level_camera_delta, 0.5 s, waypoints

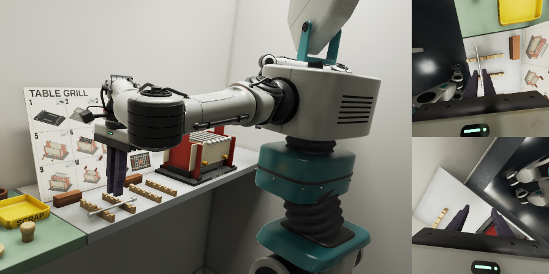R 245 214 1348, 0 100 1, -7 1 -100, 66. L -194 334 779, 0 100 1, -82 0 57, 14. Base. Camera 397, 2 21 98, 99 -12 0

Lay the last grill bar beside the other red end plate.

R500500500 L500538499499498500500 B500500500
